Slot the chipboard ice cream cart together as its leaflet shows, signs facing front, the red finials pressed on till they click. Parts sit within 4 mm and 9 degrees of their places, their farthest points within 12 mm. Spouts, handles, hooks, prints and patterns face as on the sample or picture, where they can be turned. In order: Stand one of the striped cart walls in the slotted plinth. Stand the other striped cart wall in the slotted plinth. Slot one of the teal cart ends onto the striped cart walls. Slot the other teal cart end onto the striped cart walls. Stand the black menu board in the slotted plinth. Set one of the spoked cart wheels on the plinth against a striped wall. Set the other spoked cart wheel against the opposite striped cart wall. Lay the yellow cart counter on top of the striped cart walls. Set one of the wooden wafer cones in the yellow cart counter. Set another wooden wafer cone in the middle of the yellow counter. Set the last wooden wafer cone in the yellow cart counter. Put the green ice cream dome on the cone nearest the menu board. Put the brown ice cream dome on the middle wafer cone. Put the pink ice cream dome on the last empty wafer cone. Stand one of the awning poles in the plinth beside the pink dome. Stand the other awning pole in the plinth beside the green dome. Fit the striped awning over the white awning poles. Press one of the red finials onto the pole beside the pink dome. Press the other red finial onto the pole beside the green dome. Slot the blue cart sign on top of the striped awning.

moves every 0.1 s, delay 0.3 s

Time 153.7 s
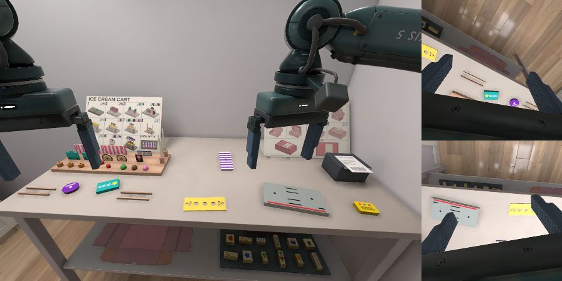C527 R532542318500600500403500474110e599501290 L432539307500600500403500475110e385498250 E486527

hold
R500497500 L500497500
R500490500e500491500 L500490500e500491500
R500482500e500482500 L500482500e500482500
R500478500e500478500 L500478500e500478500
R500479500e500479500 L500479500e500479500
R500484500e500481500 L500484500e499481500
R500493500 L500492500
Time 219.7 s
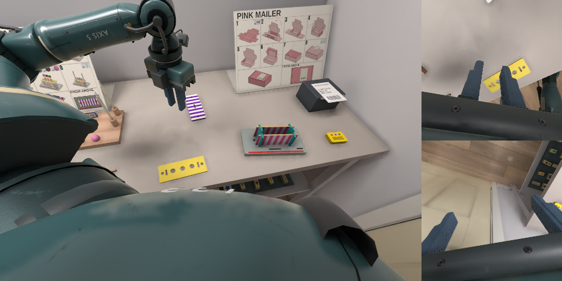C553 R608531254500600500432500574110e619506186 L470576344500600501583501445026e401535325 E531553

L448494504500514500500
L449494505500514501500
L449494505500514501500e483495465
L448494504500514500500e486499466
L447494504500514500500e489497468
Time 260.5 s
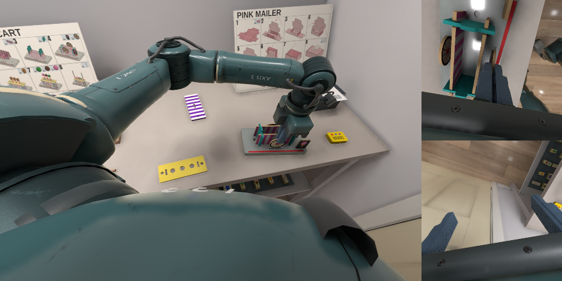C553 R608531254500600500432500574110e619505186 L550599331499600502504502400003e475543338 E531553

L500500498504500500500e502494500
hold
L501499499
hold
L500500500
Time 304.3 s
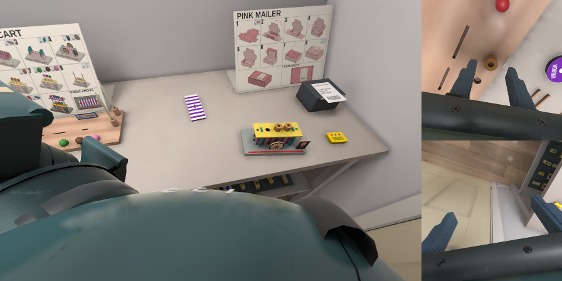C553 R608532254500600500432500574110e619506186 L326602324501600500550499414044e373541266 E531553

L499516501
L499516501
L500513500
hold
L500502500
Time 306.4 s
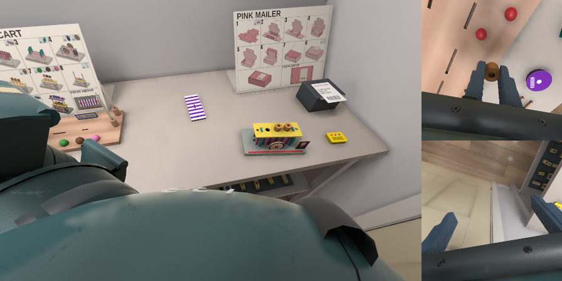C553 R608532254500600500432500574110e619506186 L341597325499600500547500412020e373540258 E531553

L555497503500504499500e501502495
L556498503500504499500
L556498503499504499500
L555497503499504499500e498501509
L554497503500504499500e499503515
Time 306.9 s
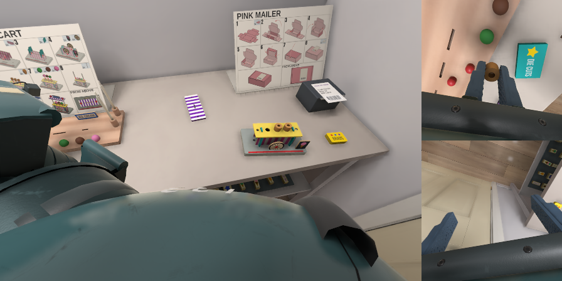C553 R608532254500600500432500574110e619506186 L370595327499600500541501409020e374541252 E531553

L555496504500504499500e498502519
L554496503500504499500e498498524
L554497503500504499500e498497528
L554497503500503499500e500496535
L554497503499503499500e502497541
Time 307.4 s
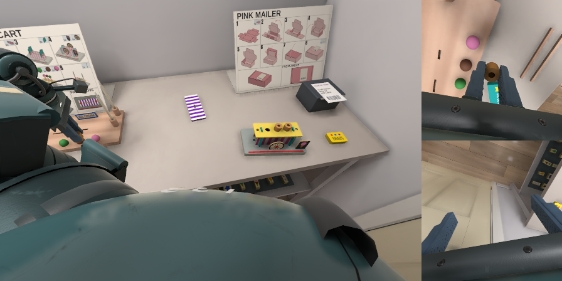C553 R608531254500600500432500574110e619506186 L400593330499600500534500406020e373540258 E531553

L554496503500504499500e505496545
L553496503500504500500e508493549
L552497502500504500500
L552497503500504499500
L552497503499503499500
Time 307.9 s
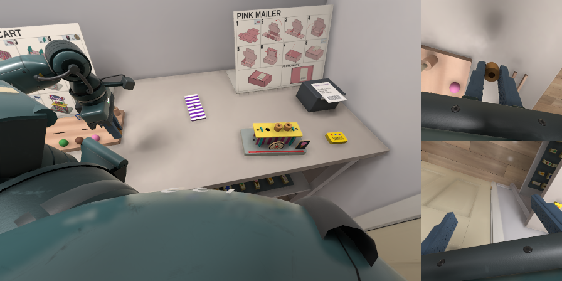C553 R608531254500600500432500574110e619506186 L430591332499600500527500404020e374538278 E531553

L552497504499503500500
L553497504500504500500
L553497504500504500500
L553496504500504499500
L553496504500504499500e550488539
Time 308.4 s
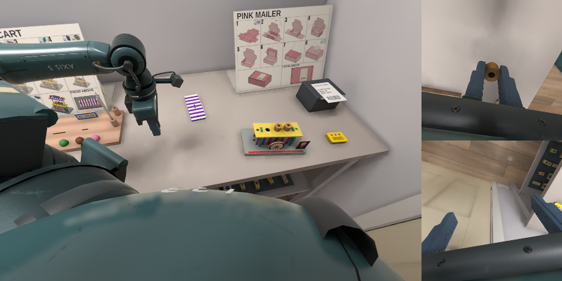C553 R608532254500600500432500574110e619506186 L459590334499600500521500402020e386532309 E531553

L553497504500503500500e550486534
L554497505501503500500
L553497504501504500500
L553496504500504499500
L553497505500504499500
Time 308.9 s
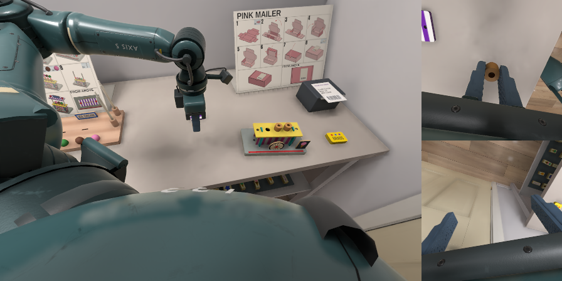C553 R608531254500600500432500574110e619506186 L489588336499600500514500401020e412525333 E531553

L554497505500504500500
L553497505501504500500
L554497505501504499500
L554499505501505499500e553497497
L545505504e545500495
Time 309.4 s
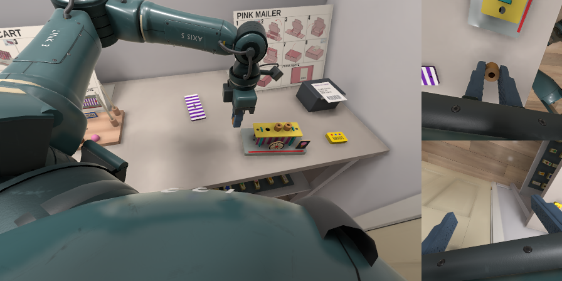C553 R608531254500600500432500574110e619506186 L519586339499600499507500400020e441523342 E531553

L530515503e530508496
L515518502500501499500
L505510501
hold
hold
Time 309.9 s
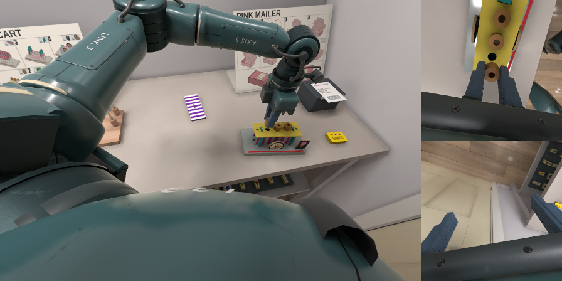C553 R608531254500600500432500574110e619506186 L541590340499600500501500400020e466524341 E531553

hold
hold
L501502501500500501500
L501505501
L501506500
L500506500
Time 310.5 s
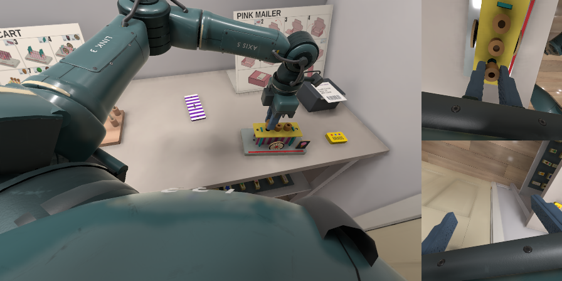C553 R608532254500600500432500574110e619506186 L542591340500600500501500400020e467525341 E531553

L500507500
L500508500
L500508500
L500507500
L499507500
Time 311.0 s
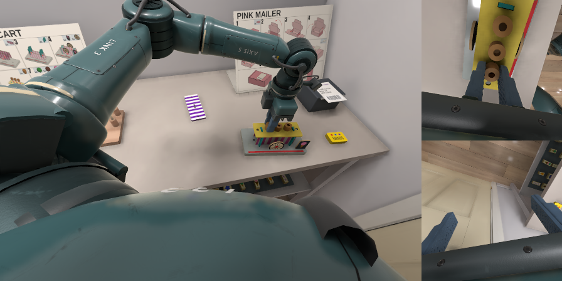C553 R608532254500600500432500574110e619506186 L542595340499600500501500400020e468527341 E531553

hold
hold
L500503500
L500501500500500500514
L500500500
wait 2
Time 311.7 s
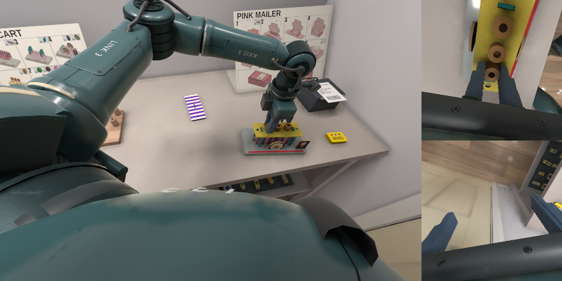C553 R608532254500600500432500574110e619506186 L543595340499600500501500400020e469528341 E531553

L500497500
L499485500
L495473500500500500512
L479473499
L461482498
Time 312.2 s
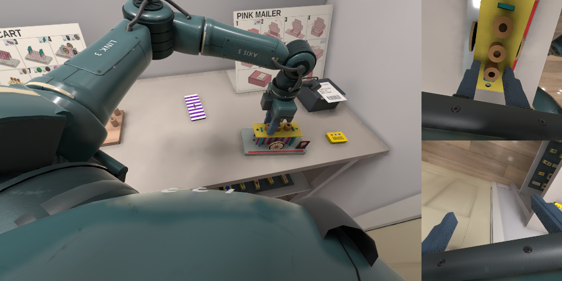C553 R608531254500600500432500574110e619506186 L542594340499600500501500400034e468527341 E531553

L450492498
L447500498
L446503498
L445504497499500501500
L445504497
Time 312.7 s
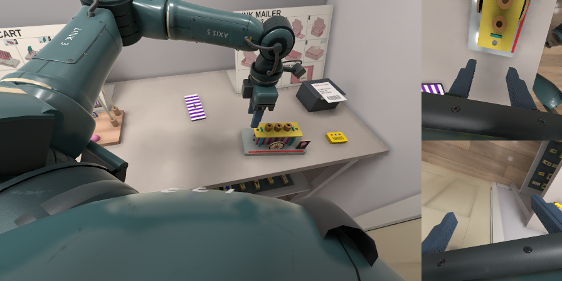C553 R608531254500600500432500574110e619506186 L525585340500600501501501400046e453522342 E531553

L445504497499500500500e444503484
L446504497e445503479
L447504497e447505475
L447504498
L446503498
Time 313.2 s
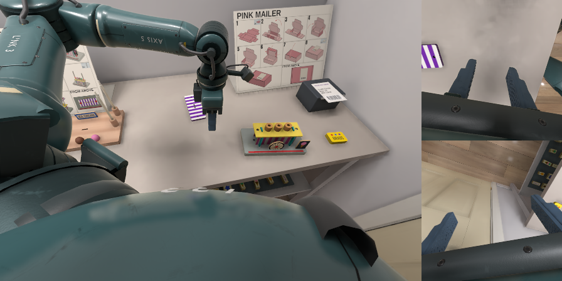C553 R608531254500600500432500574110e619506186 L495586338500600500501500400046e423523338 E531553

L447504498
L448504498500500500500
L447504498
L446503499
L447503499
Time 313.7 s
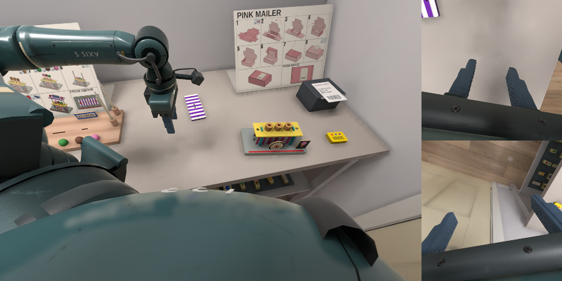C553 R608531254500600500432500574110e619506186 L465588337500600500501500400046e395528320 E531553

L447504499
L447504499
L446504499e486511450
L446504499501500500500e493511456
L447504500e495507460
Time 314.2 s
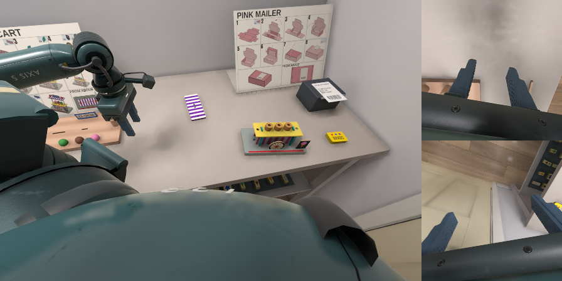C553 R608531254500600500432500574110e619506186 L435590336500600500501500400046e377535292 E531553

L446504499e498505466
L447503499e499502471
L445504499e500501475
L446504499e501502481
L447505500e501501487
